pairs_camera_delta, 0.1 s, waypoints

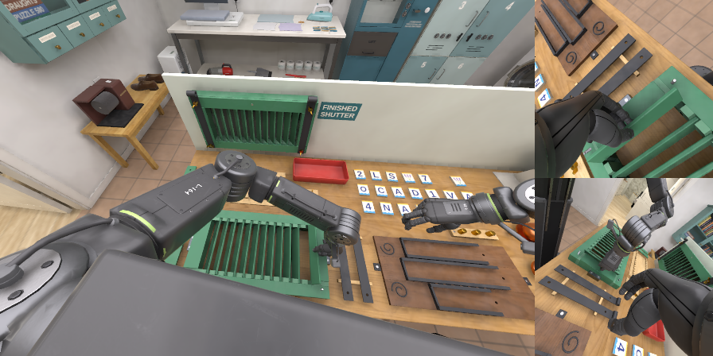R 397 129 466, 0 57 82, -97 -21 15, 40, tips 13 13 104, 20 66 105, 5 66 105, -8 34 56, -18 33 50. L 166 240 588, -56 44 70, -82 -37 -43, 3, tips 12 -32 104, 20 -47 105, 5 -47 105, -9 -35 47, -18 -35 43. Base. Camera 689, 0 -57 -82

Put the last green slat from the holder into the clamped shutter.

R: position x=+0 y=+0 z=+0 rotation rx=+0.1 ry=+0.6 rz=+0.5 grip=+1 thumb thumb_x=+0 thumb_y=+0 thumb_z=+0 index index_x=+0 index_y=+1 index_z=+0 middle middle_x=+0 middle_y=+0 middle_z=+0 ring ring_x=+0 ring_y=+0 ring_z=+0 little little_x=+0 little_y=+0 little_z=+0 | L: position x=-1 y=+2 z=+4 rotation rx=+0.1 ry=+0.0 rz=+0.0 grip=-3 thumb thumb_x=+1 thumb_y=-11 thumb_z=-3 index index_x=-1 index_y=+6 index_z=-2 middle middle_x=-1 middle_y=+5 middle_z=-3 ring ring_x=+0 ring_y=+0 ring_z=+0 little little_x=+1 little_y=+1 little_z=+0 | base forward=+0 left=+0 turn_left=+0.0
